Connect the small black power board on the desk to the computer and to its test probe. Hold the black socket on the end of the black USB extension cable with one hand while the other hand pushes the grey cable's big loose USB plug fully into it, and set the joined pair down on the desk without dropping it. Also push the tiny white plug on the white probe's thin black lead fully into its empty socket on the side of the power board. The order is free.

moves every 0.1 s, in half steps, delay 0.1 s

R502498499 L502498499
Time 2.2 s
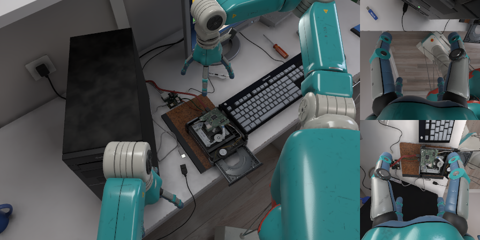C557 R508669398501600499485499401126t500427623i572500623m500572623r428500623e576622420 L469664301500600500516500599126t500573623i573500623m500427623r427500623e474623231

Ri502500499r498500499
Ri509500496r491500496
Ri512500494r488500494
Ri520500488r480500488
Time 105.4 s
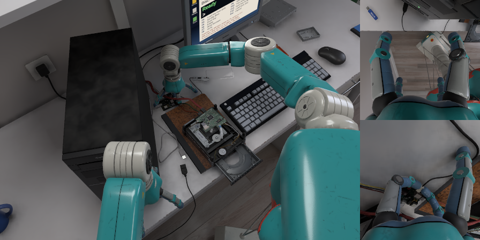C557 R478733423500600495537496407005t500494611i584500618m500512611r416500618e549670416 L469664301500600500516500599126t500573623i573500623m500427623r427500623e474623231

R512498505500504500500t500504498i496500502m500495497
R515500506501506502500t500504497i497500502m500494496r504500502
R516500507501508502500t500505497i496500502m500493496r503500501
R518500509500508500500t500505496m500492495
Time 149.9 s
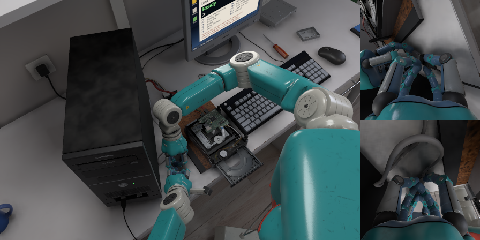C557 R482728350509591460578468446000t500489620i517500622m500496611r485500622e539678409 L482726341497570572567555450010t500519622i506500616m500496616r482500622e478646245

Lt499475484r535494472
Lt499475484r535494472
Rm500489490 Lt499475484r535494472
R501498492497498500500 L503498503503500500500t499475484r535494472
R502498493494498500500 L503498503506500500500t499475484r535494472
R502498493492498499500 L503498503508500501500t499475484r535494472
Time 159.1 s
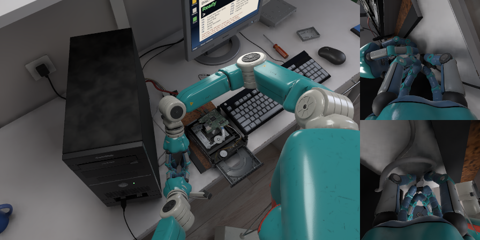C557 R483728348504584446572460444026t500480623i520500623m500520623r480500623e545680410 L482725340495565576565559453011t500520622i506500616m500496616r483500622e475653238

Lt498476486r535492472
Lt498476486r535492472
Lt498476486r535492472
Lt498476486r535492472
Lt498476486r535492472
Lt498476486r535492472
Rt500500501 Lt498476486r535492472
Lt498476486r535492472
Lt498476486r535492472
Lt498476486r535492472
Rt500499500 Lt498476486r535492472
Lt498476486r535492472
Lt498476486r535492472
Lt498476486r535492472
Rt500499500 Lt498476486r535492472
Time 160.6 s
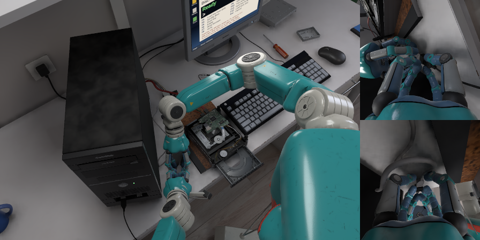C557 R483728348504584446572460444026t500481623i520500623m500520623r480500623e545680410 L482725340495565576565560453011t500520622i506500616m500496616r483500622e475653238

Lt498476486r535492472
R502498499498500501500 Lt498476486r535492472
R503498500e509508498 L500496500502500496500t498476486r535492472
R504496502498500504500t500498500 L500496500499498490500t498476486r535492472
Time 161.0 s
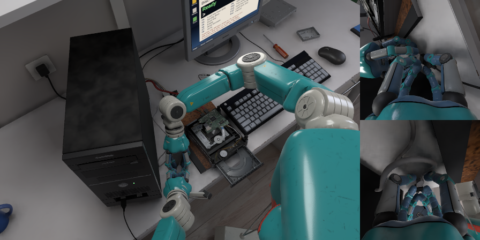C557 R483728348504584445573460444026t500481623i520500623m500520623r480500623e545680410 L482725340496565576565559453011t500520622i506500616m500496616r483500622e475653238

R504496502497498505500 L499496498498498488500t498476486r535492472
R505496503498498504500t500500501 L500496500499500490500t498476486r535492472
Rt500501500 L499498498500500494500t498476485r535492472
Lt498476485r534492472
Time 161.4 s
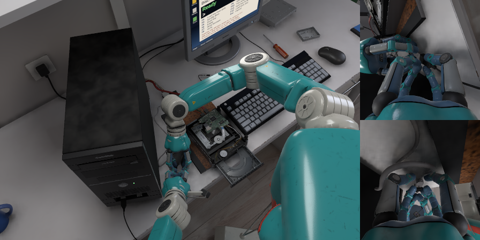C557 R483728349502583444574462445027t500479624i520500623m500520623r480500624e547681410 L482724340500566576570554453011t500521622i506500616m500496616r483500622e476650239

R502496499498500501500 Lt498476485r534492472
Rt500503500i498500500m500497500r504500499 L500496500t498476485r534492472
Rt500505500i495500500m500494500r506500500 Lt498476486r534492473
Rt500505500r503500500 Lt498476486r534492472
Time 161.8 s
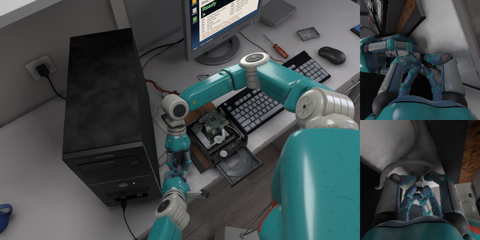C557 R483728349501583444574462445024t500481623i519500623m500519624r481500623e548681411 L481724340500566575570554453011t500520622i506500616m500496616r483500622e476650239

Rt500505500i495500500m500494500r499500500 Lt498476486r534492472
Rt500505500i495500500r499500499 Lt498476486r534492472
Rt500504498i495500498m500494497r507500497 Lt498476486r534492473
Rt500505497i493500496m500492495r511500496 Lt498476486r534492473
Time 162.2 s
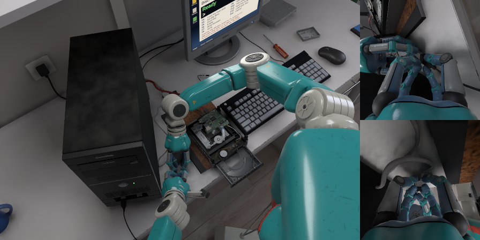C557 R483728349501583444574462445013t500486624i514500623m500513624r482500623e548681411 L481724340500566575570554453011t500520622i506500616m500496616r483500622e476650239

R502498499t500507496i492500496m500491495r512500496 Lt498476486r534492473
Lt498476486r534492472
Rm500495498 Lt498476486r535492472
Rt500505498r506500498 Lt498476486r534492473
